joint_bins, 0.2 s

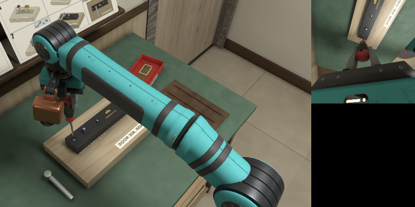R joints -9 17 64 0 98 -120, 814 118 268, 0 0 -100, -78 -63 -1, 31. Base. Camera 250 427 992, 41 -52 -75, -72 -69 8

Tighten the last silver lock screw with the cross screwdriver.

128 128 129 128 127 67 50 128 128 128
